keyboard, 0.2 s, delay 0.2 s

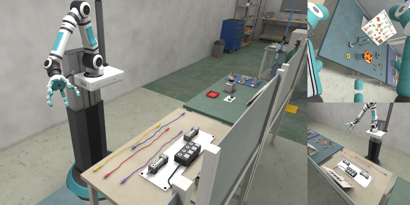R -468 547 1083, 47 43 -77, -83 -9 -56, 137, tips 0 -76 147, 73 -24 147, 45 62 147, -45 62 147, -73 -24 147. Base. Camera 1009, 2 46 89, 100 -3 0

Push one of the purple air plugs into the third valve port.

> d23 f5 s9 k3 q12 j10 x28 thumb 0 4 0 index -6 1 0 middle -5 -6 0 ring 5 -6 0 little 6 1 0
